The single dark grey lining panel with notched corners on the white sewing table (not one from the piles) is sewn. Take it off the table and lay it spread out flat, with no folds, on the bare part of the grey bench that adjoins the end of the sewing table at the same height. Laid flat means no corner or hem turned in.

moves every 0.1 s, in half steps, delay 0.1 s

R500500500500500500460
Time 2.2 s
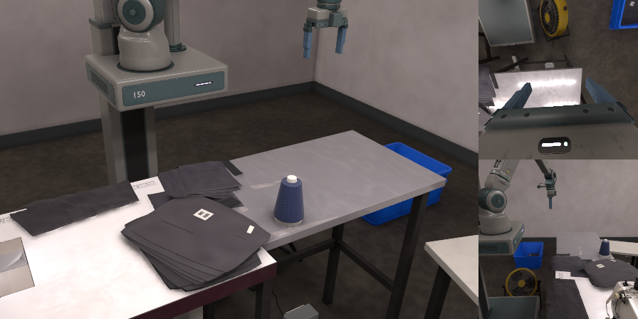C528 R563587580501600500585500553110e489481575

R488502490500500500460
R471508475500500500460
R446512456500498500460
R429516441500498500466
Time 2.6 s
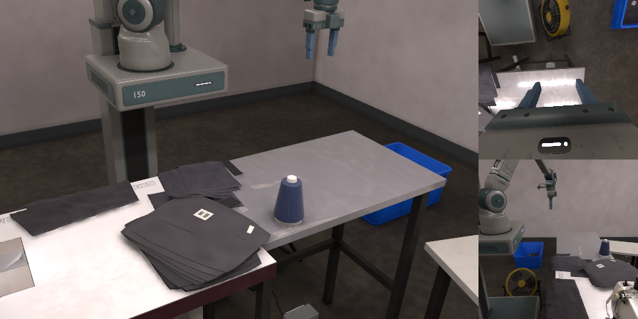C528 R560588577501600500585500553056e487480575

R419520432
R415522429500498500500
R412522428
R412520428
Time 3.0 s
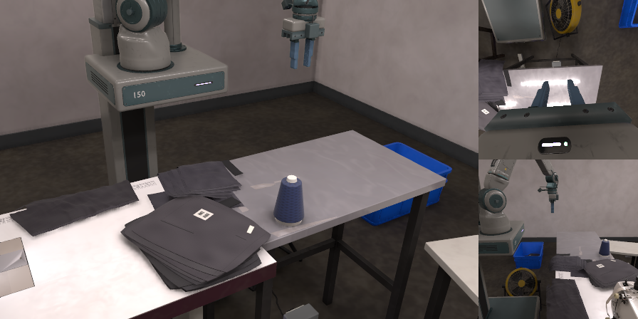C528 R543592563501600500584499555036e479475571

R414520427500498500500
R414522427
R412522428500498502500
R412520428
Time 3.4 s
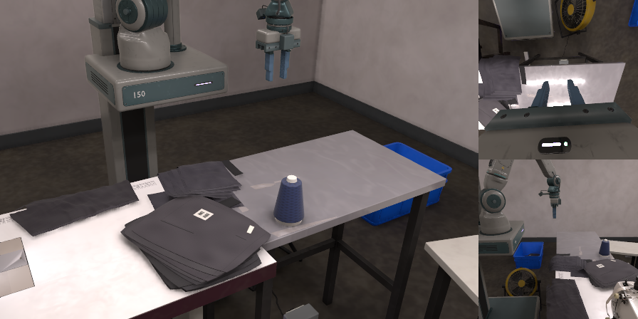C528 R526597548501600500583499555036e470472566

R415520429500498500500
R413522430500498500500
R411522430
R411522432
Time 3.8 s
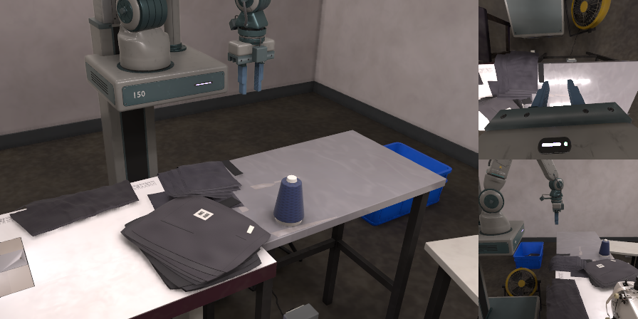C528 R508601533501600500582499557036e464471560

R411522432500498500500
R409522434
R407522435500498500500
R408520437
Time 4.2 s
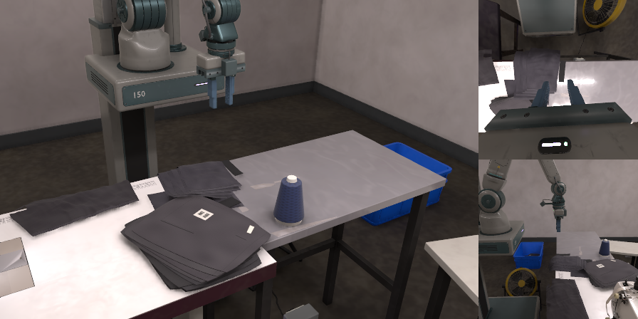C528 R490606519501600501582499557036e458471553

R407520441
R405522443498498500500
R402522446
R400522449500498500500
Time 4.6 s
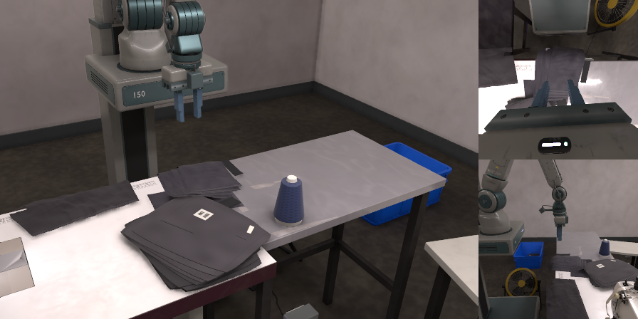C528 R471610507501600500581499559036e451473545

R400526451500498502500
R403532452
R407538451498498500500
R407544453
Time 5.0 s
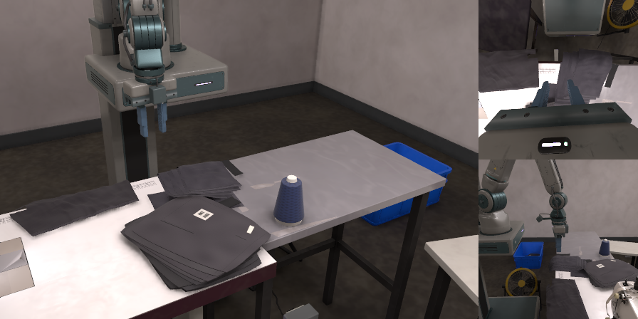C528 R451616497500600500580499560036e441477535

R416552456500498500500
R428558457
R446554466500498500500
R460544475
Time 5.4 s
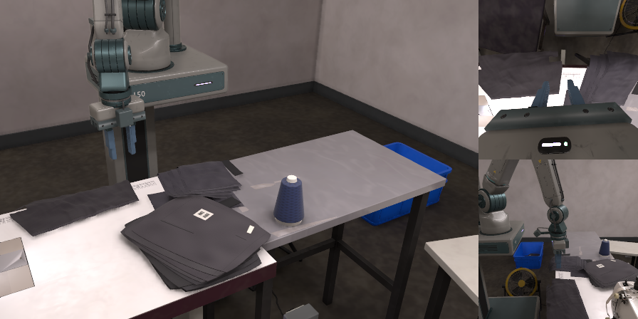C528 R434627488501600501580499560036e431485523

R479526486
R493512493
hold
hold
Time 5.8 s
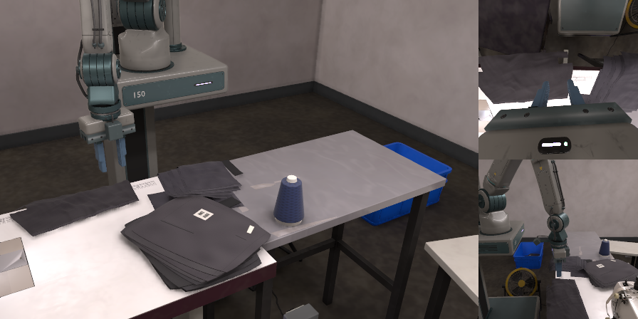C528 R430632485501600500579499561036e427491517

R500502500
R501516496
R500532492
R501548485
R503554485
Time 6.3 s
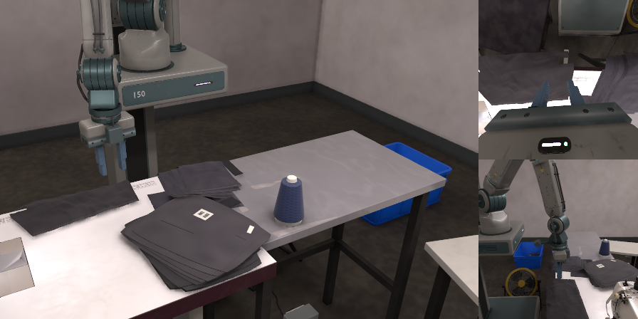C528 R430635484501600500579499561036e427493515

R502548489
R500538492
R499530496
R500524498
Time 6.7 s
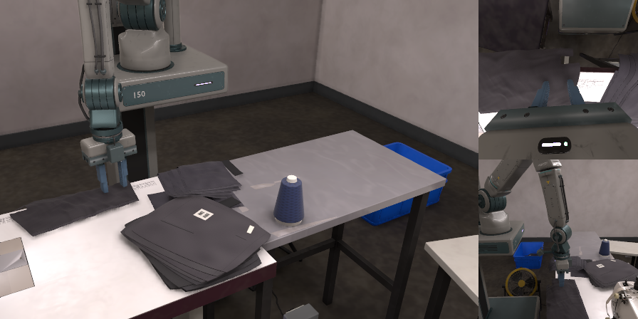C528 R431644482501600500579499561036e428501508

R500520500
R500524502500498500500
R500526502502498500500
hold
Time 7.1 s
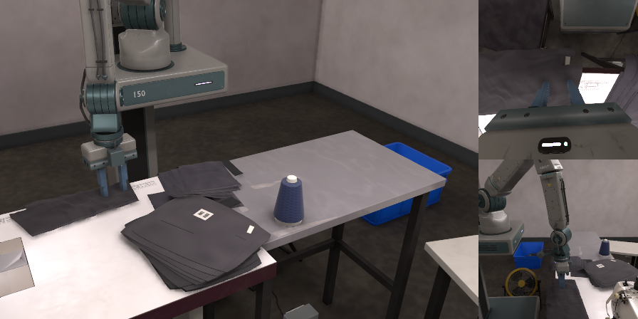C528 R431646482500600499579501561036e429503507

hold
hold
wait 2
R500518500502500500490
R498512500502500500490
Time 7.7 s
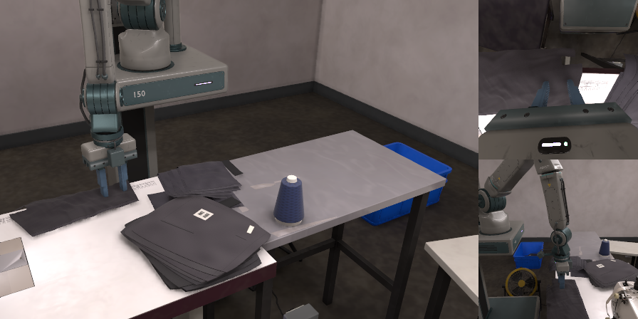C528 R431646482500600499579500561036e429503507

R498510500502498498490
R498510500502498498490
R498510500502500500493
R498510498502500500492
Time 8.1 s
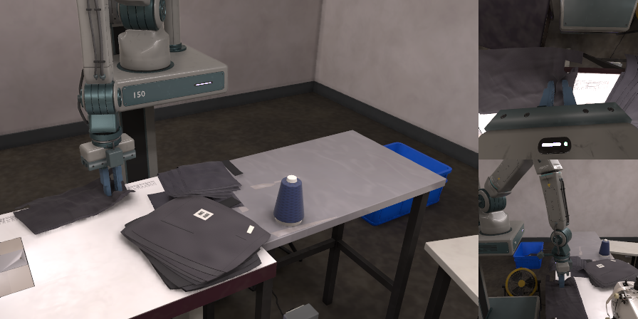C528 R430646481501600500579500561011e428503507

R498510498500500500495
hold
R498510500502500500495
R498508500
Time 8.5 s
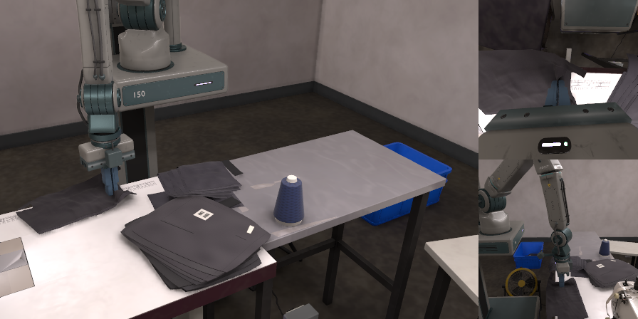C528 R430646481500600499579500561002e428503507

R498498500
R500482500
R504456501
R507430503
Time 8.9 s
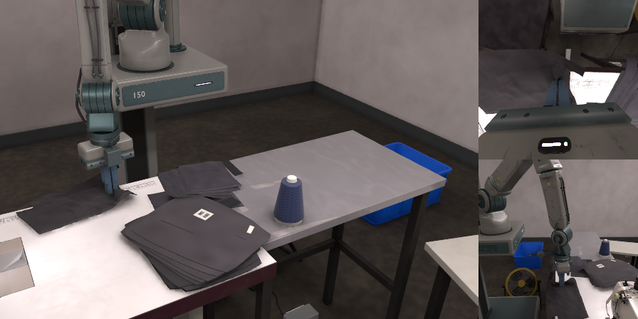C528 R430644481501600500579499561002e427502507

R509408502
R508396500
R511390502
R513388502
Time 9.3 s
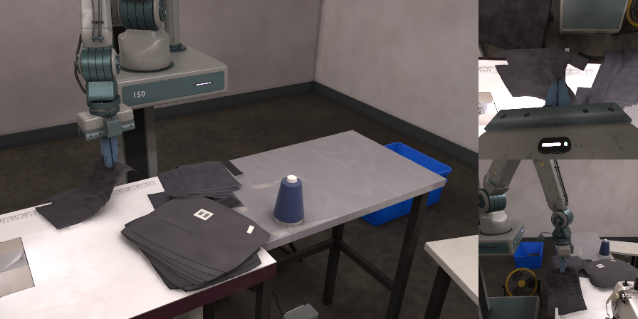C528 R431625481501600500579500561002e427489519

R516388501
R521392502
R531402504
R542414506
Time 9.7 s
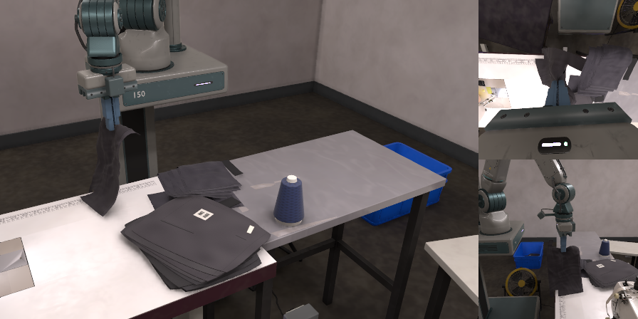C528 R435602481501600500579500561002e429477535

R542434506
R538456505
R521478502
hold
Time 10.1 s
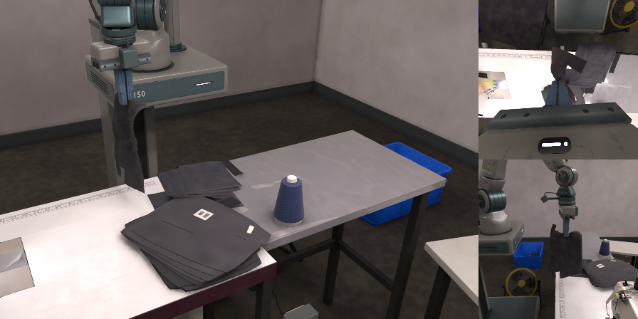C528 R443590483501600500579499561002e433471546

R500500500
hold
hold
hold
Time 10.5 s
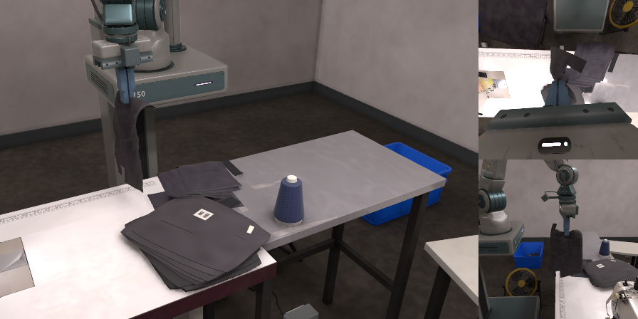C528 R443590483501600500579499561002e433471546

hold
hold
hold
hold
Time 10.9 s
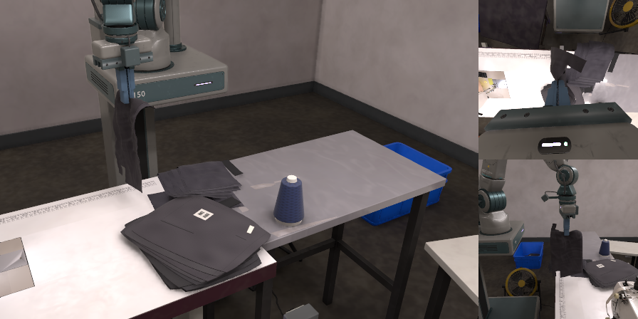C528 R443590483501600500579499561002e433471546

hold
hold
hold
hold
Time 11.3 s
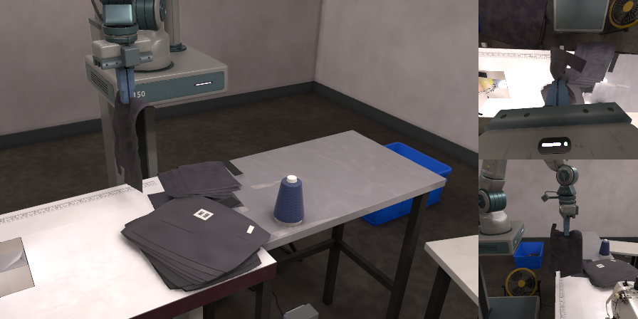C528 R443590483501600500579499561002e433471546

R525484503
R555470507500502500500
R586464511498504500500
R604472512500504500500
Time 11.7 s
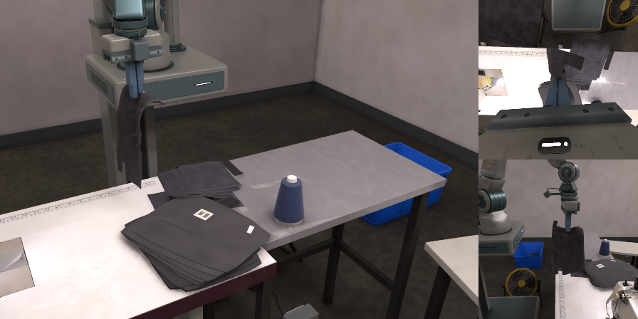C528 R450586484501600500580499561002e434470548

R615482514500504500500
R617494515500504500500
R617498515500506500500
R619500515
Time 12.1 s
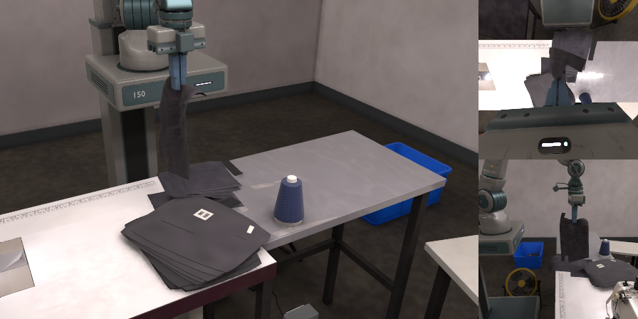C528 R473583487500600500581500558002e441470550

R619502515500504500500
R618504517500504500500
R616508522500506498500e544520475
R614514528500506498500
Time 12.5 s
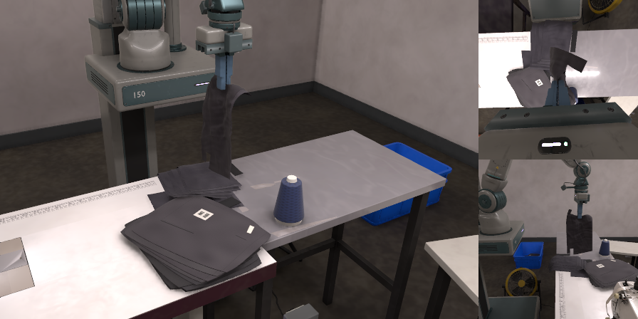C528 R497583490500600500583500555002e450472546

R609524535
R608532542500504500500
R603540545500504500500
R598544550
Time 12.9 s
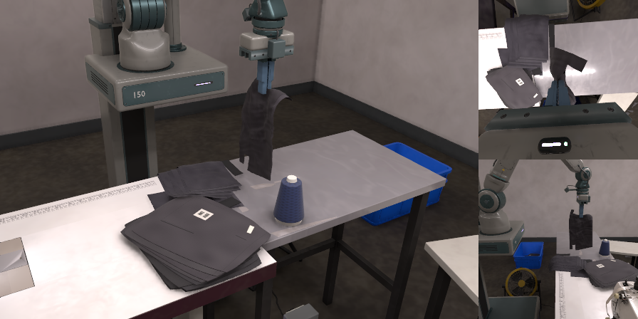C528 R520588498500600500585500552002e461477542

R594548553500502498500
R594550555
R592554553
R590558553
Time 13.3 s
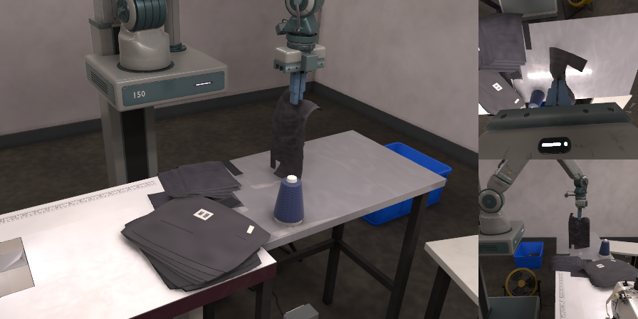C528 R539598509500600500586500551002e475484540

R585564550
R583568549
R578574546
R576578544
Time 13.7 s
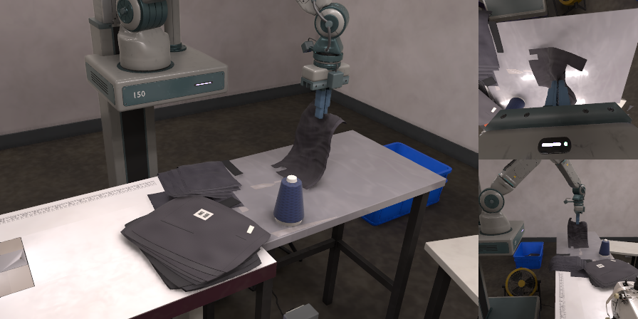C528 R557612519500600500586499551002e490495541

R574584542
R574584542
R569580541
R565574538
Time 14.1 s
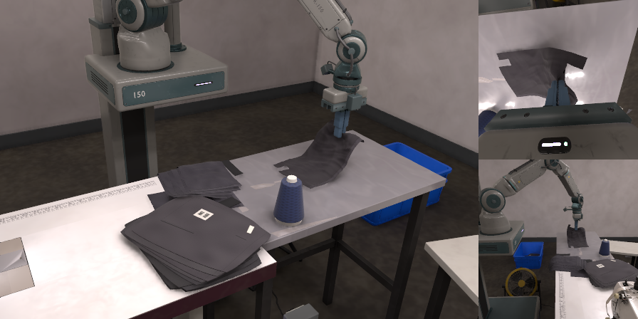C528 R572629528500600500586500551002e505510543

R553564532
R544552526
R535540520e524548506
R527532515
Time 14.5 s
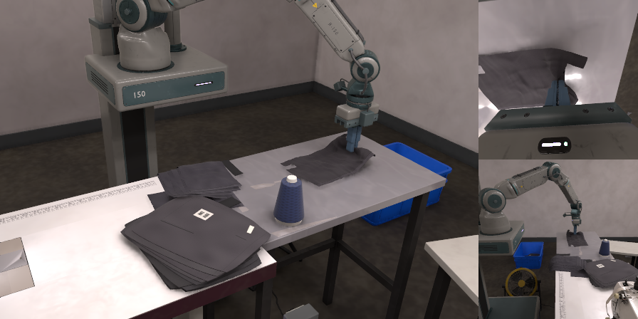C528 R582641535500600500586500551002e515524547

R520526510
R516520509
R512514508
R509514506
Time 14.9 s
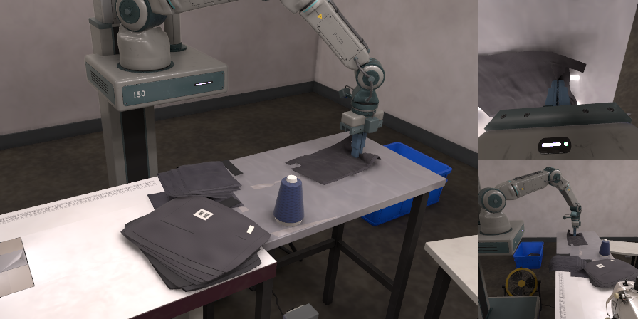C528 R586646537501600500586499551002e518531548

R507508505
hold
hold
hold
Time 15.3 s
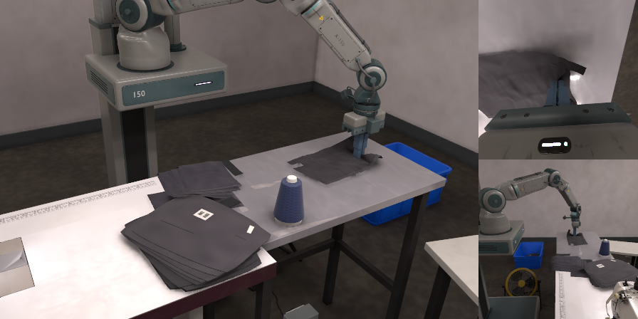C528 R588647538501600500586499551002e519533549

R503506504500500500514
R507506505500500500526
R509506506
R509506506500500500512
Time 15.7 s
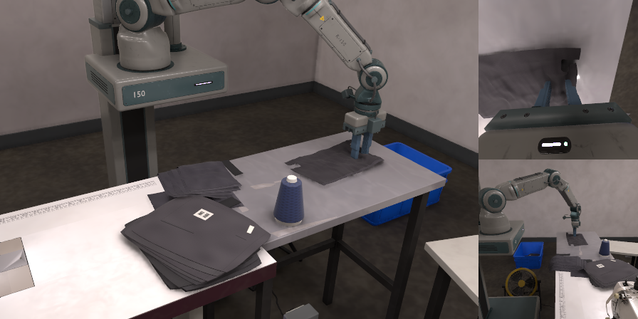C528 R589647538501600500586499551028e519533549

R509506506
R507506507500500500512
R505506505
R503502504
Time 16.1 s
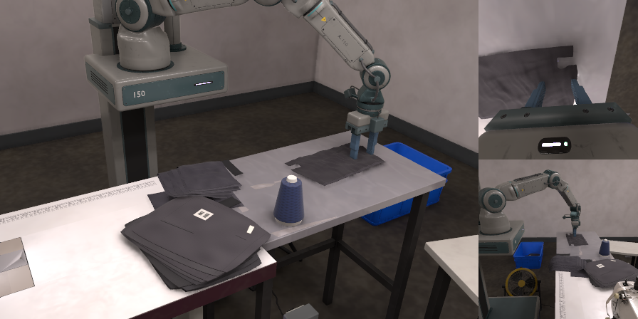C528 R591647539501600499586500551052e520535551

R501490504
R501476504502500500490
R497466505500500500488
R491470508500500500472
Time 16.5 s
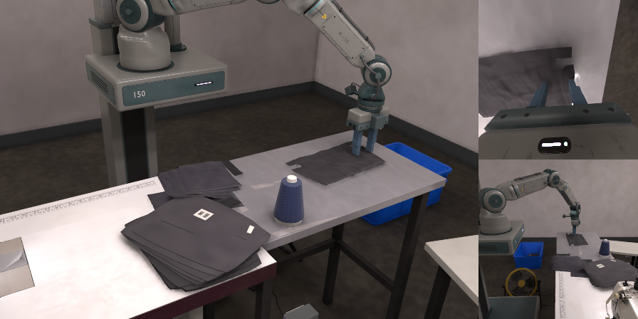C528 R591644540501600500586499551040e520534551

R489486515
R489500515
R492516510
R495526505
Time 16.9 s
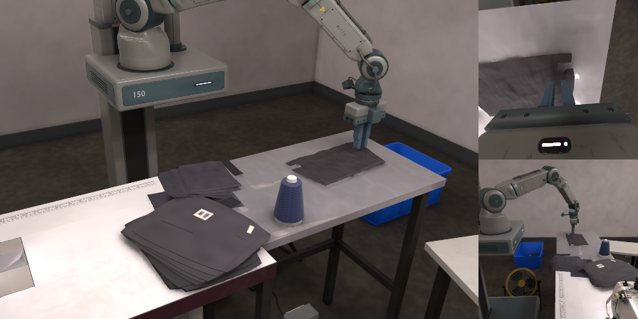C528 R589642543501600500586499551014e519529552

R496530503
R498526500
R500514500
R500506500
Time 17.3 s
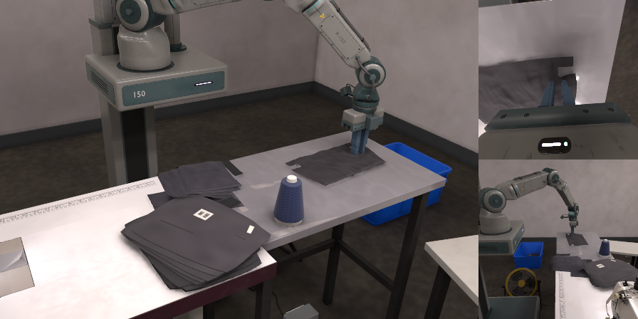C528 R588647543501600500586499551014e520532552

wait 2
R496488501
R490470502500500500540
R484446503500500500540
R475432507500500500540
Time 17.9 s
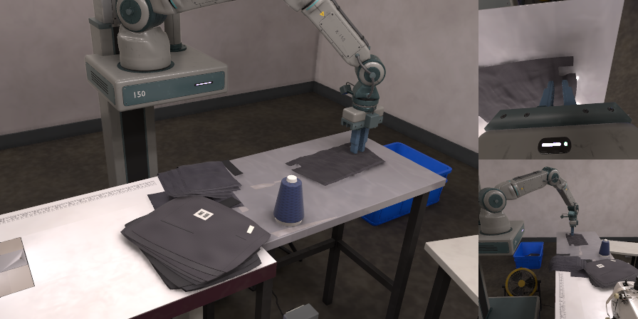C528 R588644543501600500586499551031e519529552

R465422509500500500540
R456418513500500500540
R450422514500500500524
R448434514
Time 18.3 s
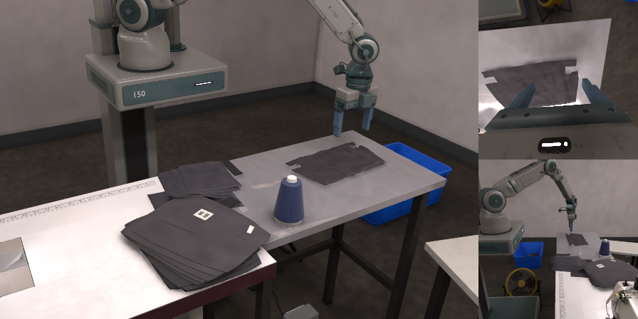C528 R581629545501600500586499551095e513514553

R453450511
R465462509
R480480504
hold
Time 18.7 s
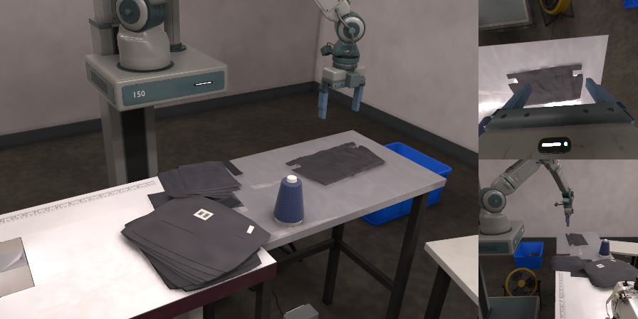C528 R572618548501600500586499551110e505501555

hold
hold
hold
hold
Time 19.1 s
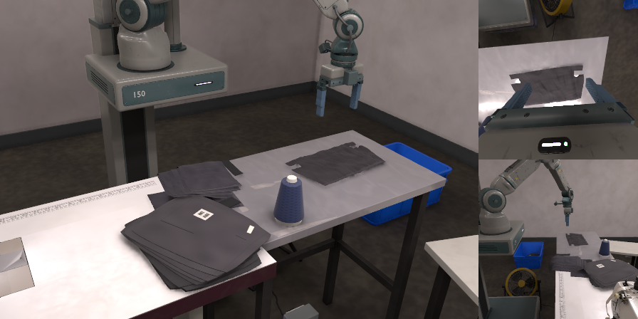C528 R571617548501600500586499551110e504500555

hold
hold
hold
hold
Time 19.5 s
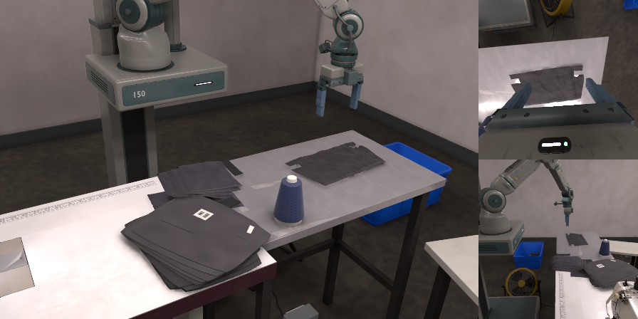C528 R571617548501600500586499551110e504501555

hold
hold
hold
hold
